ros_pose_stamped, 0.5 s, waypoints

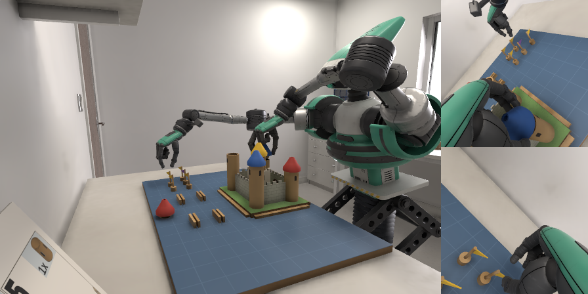R 755 -190 105, 8 4 -100, 92 38 9, 12, tips 15 28 124, 15 65 125, 6 43 74, -10 40 66, -22 39 59. L 405 -59 157, 0 0 -100, -98 20 0, 47, tips 15 -15 124, 23 -76 125, 6 -77 125, -10 -43 56, -22 -41 51. Base. Camera 753 832 347, -20 -96 -18, -98 21 -3
right_pose: {position: {x: 0.7547, y: -0.1905, z: 0.1050}, orientation: {x: 0.556, y: 0.830, z: 0.039, w: 0.024}}
right_gripper: {position: 0.0115}
right_thumb: {thumb_x: 0.0149, thumb_y: 0.0278, thumb_z: 0.1244}
right_index: {index_x: 0.0155, index_y: 0.0652, index_z: 0.1254}
right_middle: {middle_x: 0.0065, middle_y: 0.0435, middle_z: 0.0744}
right_ring: {ring_x: -0.0099, ring_y: 0.0402, ring_z: 0.0657}
right_little: {little_x: -0.0216, little_y: 0.0394, little_z: 0.0591}
left_pose: {position: {x: 0.4047, y: -0.0595, z: 0.1567}, orientation: {x: -0.632, y: 0.775, z: -0.002, w: 0.001}}
left_gripper: {position: 0.0469}
left_thumb: {thumb_x: 0.0150, thumb_y: -0.0149, thumb_z: 0.1242}
left_index: {index_x: 0.0234, index_y: -0.0765, index_z: 0.1252}
left_middle: {middle_x: 0.0059, middle_y: -0.0770, middle_z: 0.1250}
left_ring: {ring_x: -0.0104, ring_y: -0.0430, ring_z: 0.0558}
left_little: {little_x: -0.0221, little_y: -0.0415, little_z: 0.0508}
base: {forward: 0.0000, left: 0.0000, turn_left: 0.000}

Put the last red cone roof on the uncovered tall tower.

right_pose: {position: {x: 0.7548, y: -0.1921, z: 0.0850}, orientation: {x: 0.556, y: 0.830, z: 0.039, w: 0.024}}
right_gripper: {position: 0.0038}
right_thumb: {thumb_x: 0.0149, thumb_y: 0.0328, thumb_z: 0.1244}
right_index: {index_x: 0.0155, index_y: 0.0602, index_z: 0.1254}
right_middle: {middle_x: 0.0056, middle_y: 0.0434, middle_z: 0.0740}
right_ring: {ring_x: -0.0099, ring_y: 0.0405, ring_z: 0.0653}
right_little: {little_x: -0.0210, little_y: 0.0392, little_z: 0.0585}
left_pose: {position: {x: 0.4070, y: -0.0607, z: 0.1527}, orientation: {x: -0.632, y: 0.775, z: -0.002, w: 0.001}}
left_gripper: {position: 0.0322}
left_thumb: {thumb_x: 0.0138, thumb_y: -0.0218, thumb_z: 0.1242}
left_index: {index_x: 0.0234, index_y: -0.0725, index_z: 0.1252}
left_middle: {middle_x: 0.0060, middle_y: -0.0730, middle_z: 0.1250}
left_ring: {ring_x: -0.0107, ring_y: -0.0426, ring_z: 0.0555}
left_little: {little_x: -0.0217, little_y: -0.0414, little_z: 0.0507}
base: {forward: 0.0000, left: -0.0002, turn_left: 0.000}
